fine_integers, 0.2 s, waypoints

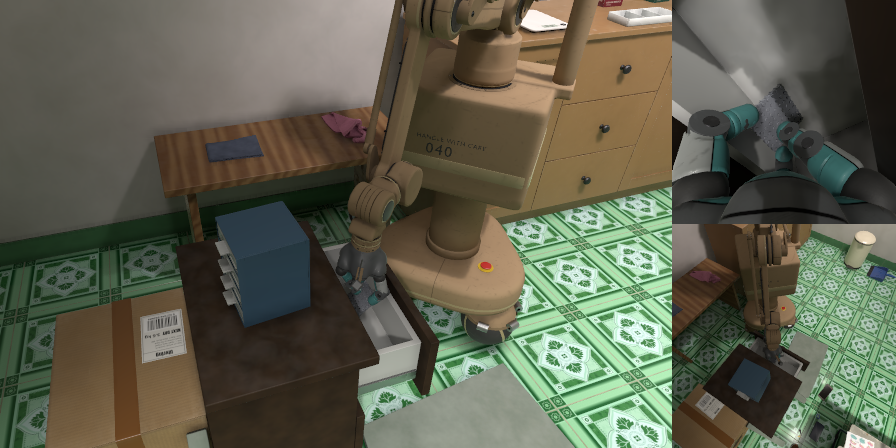R 598 -91 533, 6 -6 -100, -26 -96 4, 36, tips 0 -40 120, 3 1 115, -36 21 120. Camera 1373 201 1321, -73 -33 -60, -42 91 2
59795,-9148,53315,30642,-4041,976,3551,0,-4002,11965,258,149,11513,-3591,2073,11957

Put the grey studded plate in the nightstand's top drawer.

59874,-9222,52971,30644,-4046,980,3019,0,-3602,11765,1158,649,12013,-2991,1673,11757
